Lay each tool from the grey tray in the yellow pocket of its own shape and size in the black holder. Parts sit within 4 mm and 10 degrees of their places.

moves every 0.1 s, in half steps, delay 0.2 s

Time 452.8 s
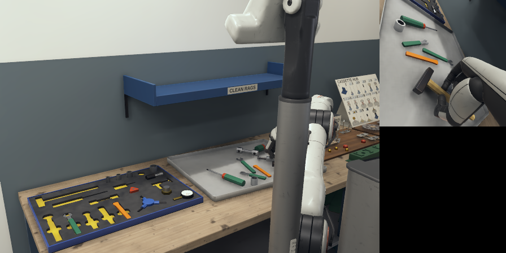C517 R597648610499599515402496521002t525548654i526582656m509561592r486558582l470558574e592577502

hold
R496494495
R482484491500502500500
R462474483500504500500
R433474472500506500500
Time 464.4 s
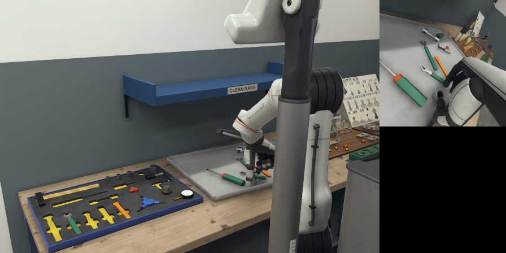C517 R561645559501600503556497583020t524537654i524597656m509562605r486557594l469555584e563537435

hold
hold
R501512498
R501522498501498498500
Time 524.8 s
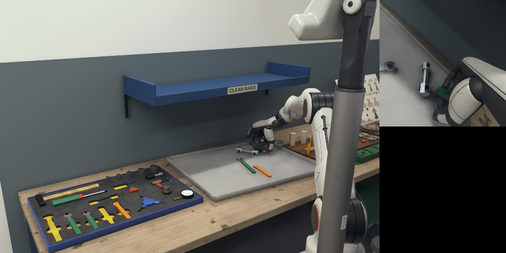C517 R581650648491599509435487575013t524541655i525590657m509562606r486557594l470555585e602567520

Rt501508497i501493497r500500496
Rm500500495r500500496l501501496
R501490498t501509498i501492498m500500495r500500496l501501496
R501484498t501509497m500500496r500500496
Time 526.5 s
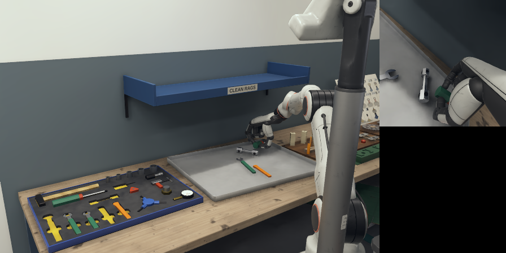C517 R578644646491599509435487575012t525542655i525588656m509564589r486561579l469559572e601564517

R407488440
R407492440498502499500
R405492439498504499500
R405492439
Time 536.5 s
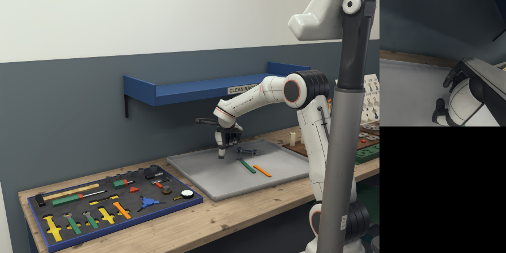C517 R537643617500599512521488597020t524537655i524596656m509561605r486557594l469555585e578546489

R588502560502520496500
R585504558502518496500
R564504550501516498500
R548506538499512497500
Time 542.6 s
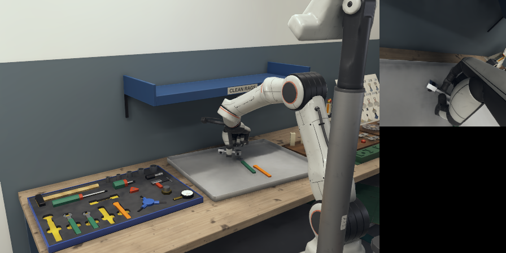C517 R542645618502600509528491595000t524551654i527580656m509564589r485561579l469560572e577547491

R413494430495482502500
R410494430497484501500
R410494430497484501500
R414494432497482501500
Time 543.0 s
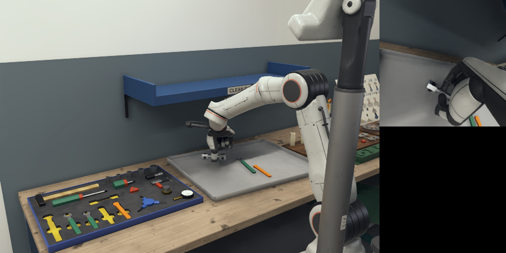C517 R523644603501600507516493598000t524551654i527580656m509564589r485561579l469560572e575545484

R414494432497482501500
R413496430496482503500
R415494430496482503500
R415494433497482501500
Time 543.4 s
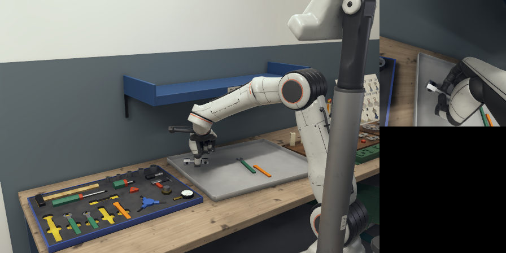C517 R503644588501600507503493600000t524551654i527580656m509564589r485561579l469560572e572544479

R412494431497482501500
R414494432497484501500
R414494432497484501500
R414496432497482501500
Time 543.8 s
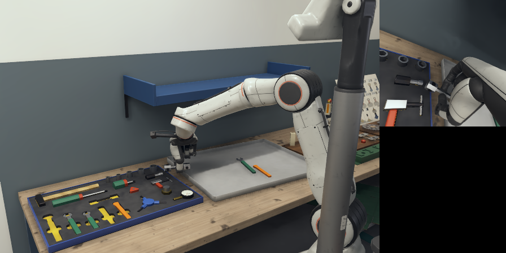C517 R484643572500600506490494599000t524551654i527580656m509564589r485561579l469560572e568544476

R412496431498482504500
R414496432498482504500
R415496433497482501500
R414496432497482501500
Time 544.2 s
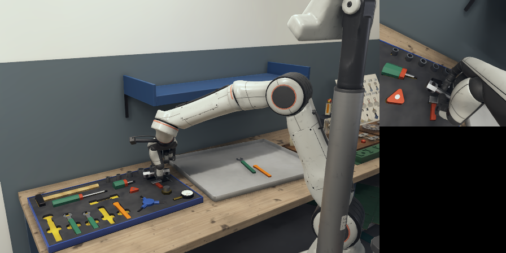C517 R464642558500600505477495597000t524551654i527580656m509564589r485561579l469560572e562546473

R414498432499484502500
R414500432499484502500
R414502435499484502500
R418506437499484502500
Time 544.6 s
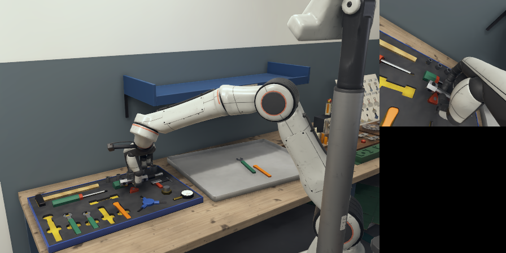C517 R448642544500600504466496594000t524551654i527580656m509564589r485561579l469560572e553549472

R434512450498486504500
R453514464498490504500
R474512480499494502500
R490506493t502510496
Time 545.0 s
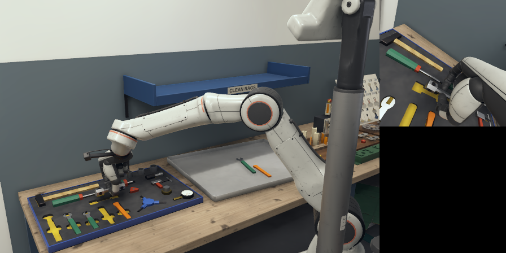C517 R428645529499600504455496589000t524551654i527580656m509564589r485561579l469560572e544555470

hold
R503498499498500504500
R504498500
hold
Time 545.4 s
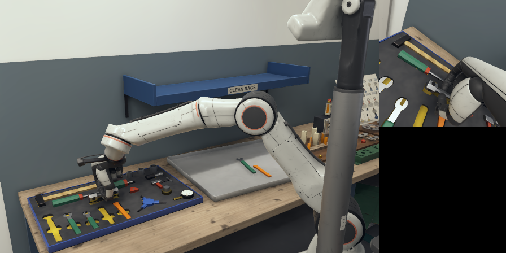C517 R424647527499600504452496588000t524551654i527580656m509564589r485561579l469560572e541557470

R503496499500500500500
R503498499
R504502500
R504506500499500497500
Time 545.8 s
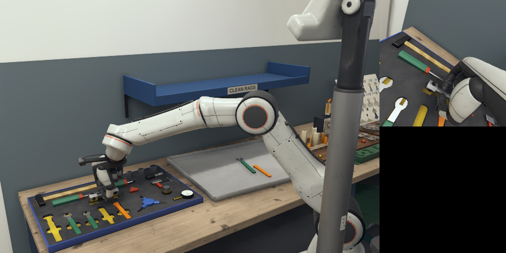C517 R424647527498600503452497588000t524551654i527580656m509564589r485561579l469560572e541557470

R503504499
R503502499500500500500
hold
hold
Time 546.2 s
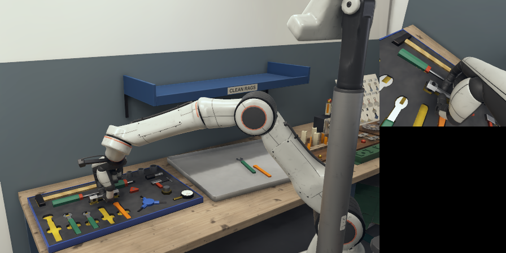C517 R424648527499600502452498588000t524551654i526580656m509564589r485561579l469560572e541557470

hold
hold
hold
R504496500
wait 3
R503498499499500502500t501505498i500495498
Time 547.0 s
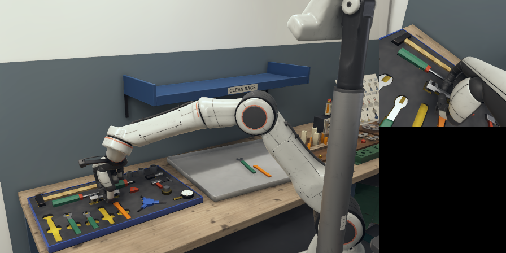C517 R424649527499600503452497588000t525551654i527580656m509564589r485561579l469560572e541557470

Rt499500500i500499500
R502496501t500499500i500501500
R502494501t500499500i500502500
R503494499501500498500t500498499i500502499
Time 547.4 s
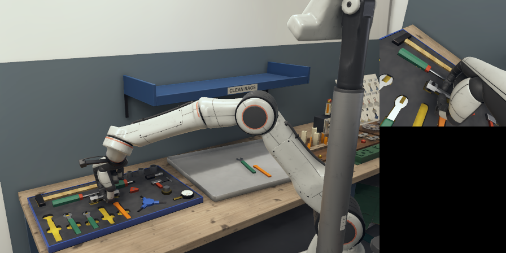C517 R424649527499600502452498588001t524550654i526580657m509564589r485561579l469560572e541557470

R504490500t500497500i500504500m500499502r500499501l500499501
R513480505500496500500t500495500i499507500m500499507r501496504l501498505
R528470510499490502500i499506500m500497511r501496506l501497507
R556466523499482502500m499498511r500498508l502496506
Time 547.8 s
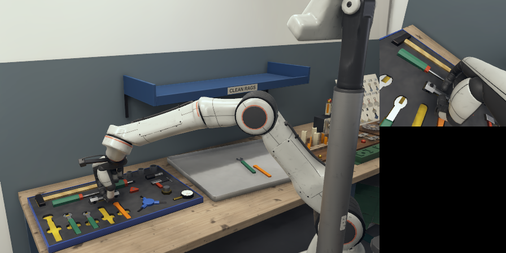C517 R424648527499600503452498588004t524548654i526582656m509564589r485561579l469560572e541557470

R581472531499476502500m499500508l501497505
R599480539498474504500m500500503r500499504l501499504
R602488538498474504500m500500503r500500503
R602494538497474501500m500500502r500500503l500500502
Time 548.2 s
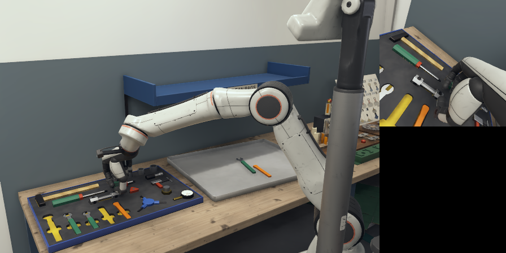C517 R435642532498600502441497581010t524544654i525589656m509561603r486557588l470555580e553549470

R596496537497474501500r500500503l500501502
R591498534497476501500r500500502
R582498529497478501500
R578500527497480501500
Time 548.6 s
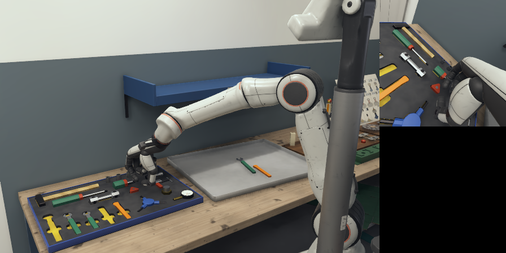C517 R456641540496600500426497568010t524544654i525589656m509561605r486556592l469555584e570542470

R577500529497480501500
R581500531496478500500
R585502531496478498500
R592502532497476501500
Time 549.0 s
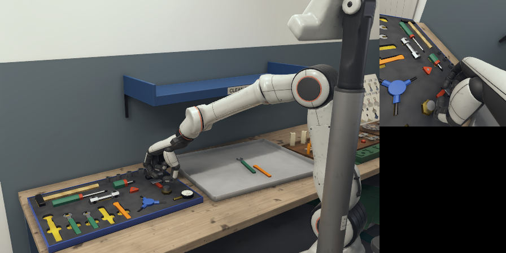C517 R471641545495600499418496557010t524544654i525589656m509561605r486557593l470556584e579540469

R597502535497474501500
R600502537497472501500
R602504538496472498500
R602504538496472498500
